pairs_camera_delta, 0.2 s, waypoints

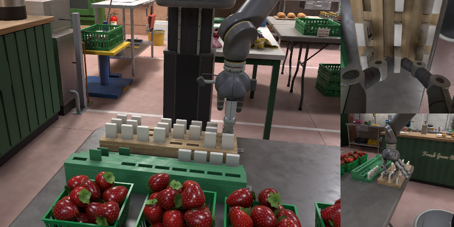R 175 39 1014, -2 92 40, 17 -39 90, 10, tips 0 -18 176, 30 123 159, 0 15 178, -30 122 159. Base. Camera 500, 2 -92 -38

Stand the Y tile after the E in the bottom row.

position x=-1 y=-24 z=-9 grip=-2 thumb thumb_x=+0 thumb_y=+1 thumb_z=+0 index index_x=+0 index_y=-1 index_z=+0 middle middle_x=+0 middle_y=-2 middle_z=-1 ring ring_x=+0 ring_y=-2 ring_z=+1 | base forward=+0 left=+0 turn_left=+0.0
